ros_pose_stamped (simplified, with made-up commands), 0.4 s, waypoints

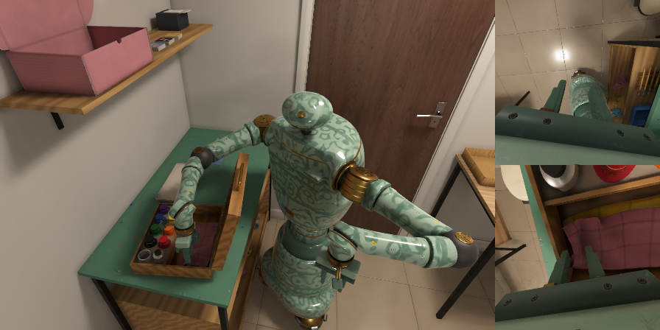R 619 -49 853, 9 11 -99, -62 -77 -14, 29. L 344 370 947, 0 0 -100, 37 -93 0, 41. Base. Camera 816 607 1750, -47 -65 -60, -80 60 -2
right_pose: {position: {x: 0.6189, y: -0.0489, z: 0.8527}, orientation: {x: -0.941, y: 0.332, z: -0.027, w: 0.065}}
right_gripper: {position: 0.0288}
left_pose: {position: {x: 0.3439, y: 0.3697, z: 0.9473}, orientation: {x: 0.983, y: 0.186, z: -0.001, w: 0.002}}
left_gripper: {position: 0.0414}
base: {forward: 0.0000, left: 0.0000, turn_left: 0.000}

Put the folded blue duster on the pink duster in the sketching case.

right_pose: {position: {x: 0.6025, y: -0.0813, z: 0.8829}, orientation: {x: -0.938, y: 0.344, z: -0.015, w: 0.032}}
right_gripper: {position: 0.0368}
left_pose: {position: {x: 0.3439, y: 0.3694, z: 0.9474}, orientation: {x: 0.983, y: 0.186, z: -0.001, w: 0.002}}
base: {forward: 0.0002, left: -0.0001, turn_left: 0.001}
